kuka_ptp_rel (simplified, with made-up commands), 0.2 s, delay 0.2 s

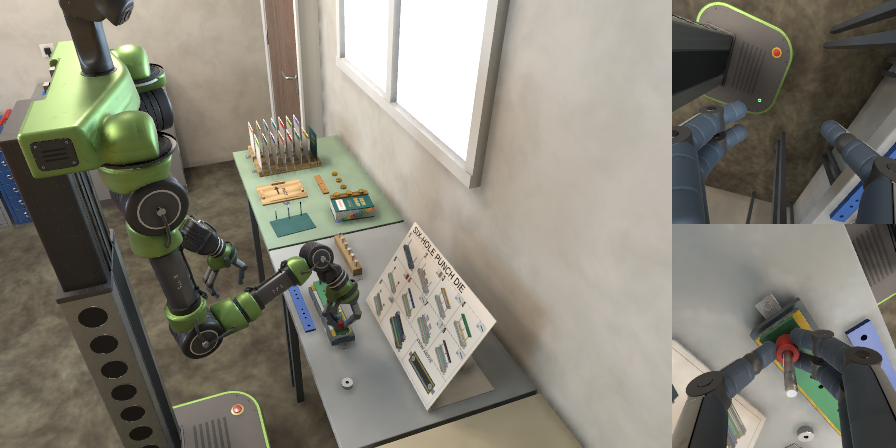R joints -17 -2 108 -27 -79 -135, 482 -149 884, -3 1 -100, -86 50 4, 10, tips 0 -14 145, 12 14 146, -12 13 146. L joints -69 -37 135 -40 -94 -98, 202 104 893, 0 0 -100, 96 29 0, 67, tips 0 43 145, 12 -41 146, -12 -41 146. Torso joints 688. Base. Camera 167 -1119 1935, 25 78 -57, 95 -32 -2

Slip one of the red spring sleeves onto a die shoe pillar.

R: GRIP(16.1)
R: SET_thumb({thumb_x 0.0, thumb_y -3.0, thumb_z 0.2})
R: SET_index({index_x 0.0, index_y 2.7, index_z 0.1})
R: SET_middle({middle_x 0.0, middle_y 2.7, middle_z 0.1})
L: PTP_REL {A1 12.04, A2 3.84, A3 -1.26, A4 1.90, A5 2.94, A6 -7.86}
L: GRIP(53.1)
L: SET_thumb({thumb_x 0.0, thumb_y -4.2, thumb_z 0.1})
L: SET_index({index_x 0.0, index_y 3.7, index_z 0.1})
L: SET_middle({middle_x 0.0, middle_y 3.8, middle_z 0.1})
